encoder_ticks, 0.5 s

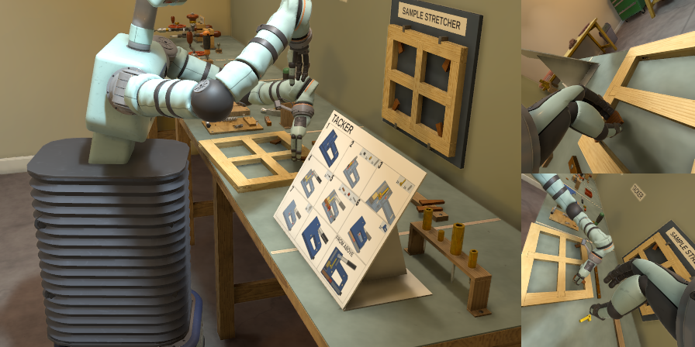R joints 88 73 -32 95 149 -109 21, 508 -213 315, -7 2 -100, 41 91 -1, 43, tips 13 12 105, 17 67 105, 3 68 105. L joints 74 22 -43 79 109 -92 -11, 525 -58 50, -3 -2 -100, 11 99 -2, 16, tips 14 -24 105, 17 -53 105, 4 -53 105. Torso joints 154. Base. Camera 374 -1781 693, 3 93 -37, 100 -3 0
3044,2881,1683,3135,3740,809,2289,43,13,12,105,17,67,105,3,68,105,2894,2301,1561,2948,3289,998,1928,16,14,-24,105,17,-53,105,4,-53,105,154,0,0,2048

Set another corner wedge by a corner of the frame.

3184,2607,1588,2778,3692,731,2187,40,13,13,105,17,66,105,3,65,105,2892,2302,1558,2951,3293,995,1930,1,15,-39,99,17,-41,101,4,-50,104,154,0,0,2048
